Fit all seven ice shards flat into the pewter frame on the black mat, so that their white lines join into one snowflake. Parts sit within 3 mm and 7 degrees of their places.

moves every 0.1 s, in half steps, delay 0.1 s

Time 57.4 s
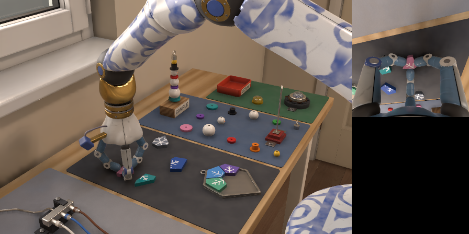C528 R473632438500600500471500596019t500482633i515509633m484509633e520525390

Rt500503497i495497496m505498496
R500500500t500503498m504498496
R500490500
R503478500500502500500
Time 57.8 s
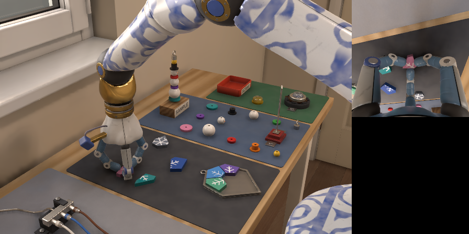C528 R473632438500600500471500596019t500482632i515509633m486508632e520525390

R515468495t500504498i494497496
R533464490500504500500
R567468479500510500500i494496496
R597478469500516500500
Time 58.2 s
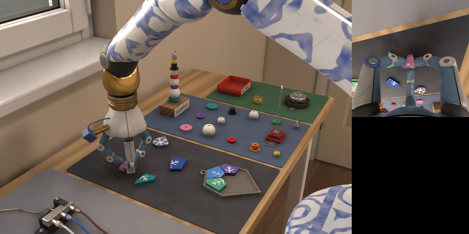C528 R476627437500600500473500596019t500482632i515509633m486508632e523519388

R615488463499518499500i493495495m505497497e551434470
R621496460499518499500t500505497e551440473
R621500460499518499500
R624500460500518497500
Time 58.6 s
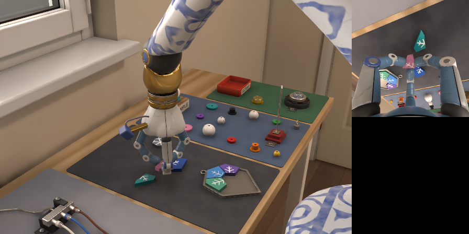C528 R498624429499600500485500599018t500482632i515509632m486508632e534505382

R618506463500516497500
R608514465500516497500
R582518474499512499500
R547516486499506499500
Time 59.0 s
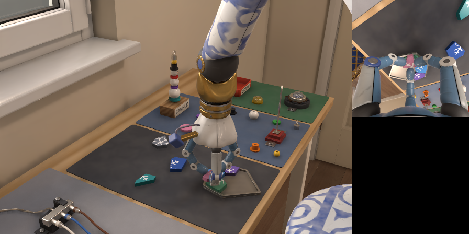C528 R523625421499600501497499600018t500482632i515509632m486508632e545496381

R519512493
R507506498
hold
R500500500
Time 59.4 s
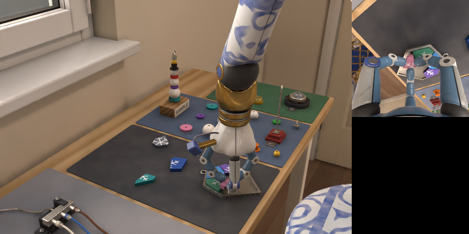C528 R529628419499600500499500600018t500482632i515509632m486508632e547495382

hold
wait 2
R500504500497500497500i493494495
R501508501496500496500
R500510503
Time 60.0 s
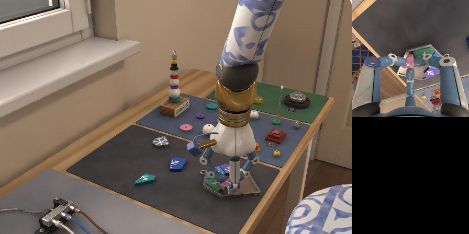C528 R529628419500600499499501600018t500482632i515509632m486508632e546495383

R500508500
R500508500
R500508500
R499506499
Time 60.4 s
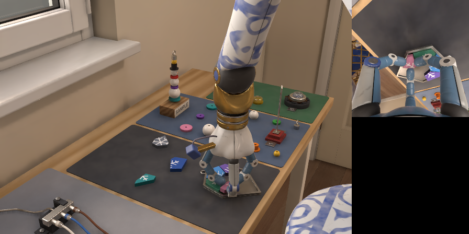C528 R529630419502600498499502600018t500482633i515508632m486508632e545497384

R497502497
hold
R497500500
hold
